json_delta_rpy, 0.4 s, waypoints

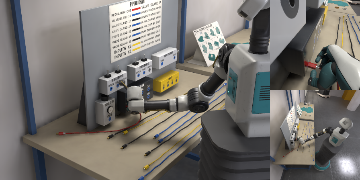R 390 -622 51, 36 -36 -86, -71 -71 0, 13, tips 18 27 106, 17 67 108, 6 44 73, -10 41 64, -21 39 58. Base. Camera 524 1186 963, -8 -91 -40, -100 9 -1

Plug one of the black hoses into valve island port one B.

{"arm": {"position": {"x": -33.3, "y": 30.5, "z": 45.4}, "grip": 0.12, "thumb": {"thumb_x": 0.0, "thumb_y": 1.0, "thumb_z": 0.0}, "index": {"index_x": -0.1, "index_y": -0.4, "index_z": -0.2}, "middle": {"middle_x": 0.0, "middle_y": -0.2, "middle_z": 0.8}, "ring": {"ring_x": 0.0, "ring_y": -1.1, "ring_z": 1.9}, "little": {"little_x": 0.3, "little_y": -0.1, "little_z": 1.1}}}
